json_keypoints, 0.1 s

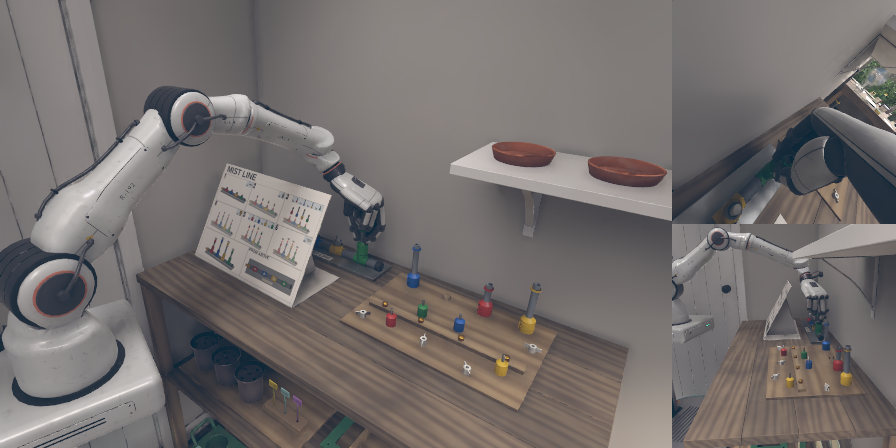R 802 122 108, 0 0 -100, 63 -77 0, 5, tips 20 52 177, 34 78 178, 9 79 177, -15 61 79, -31 60 72. Base. Camera 110 -726 639, 52 74 -41, 82 -57 2
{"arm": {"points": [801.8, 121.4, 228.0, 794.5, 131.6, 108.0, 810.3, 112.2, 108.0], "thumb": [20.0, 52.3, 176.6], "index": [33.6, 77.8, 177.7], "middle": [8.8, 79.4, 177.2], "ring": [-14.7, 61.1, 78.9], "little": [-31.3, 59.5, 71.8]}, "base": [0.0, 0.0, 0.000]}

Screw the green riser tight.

{"arm": {"points": [803.3, 121.0, 226.9, 794.6, 129.7, 106.9, 812.8, 113.2, 106.9], "thumb": [20.0, 51.3, 176.6], "index": [33.6, 78.8, 177.7], "middle": [8.8, 80.4, 177.1], "ring": [-15.1, 61.6, 78.5], "little": [-30.2, 58.9, 72.2]}, "base": [-0.1, -0.1, 0.000]}
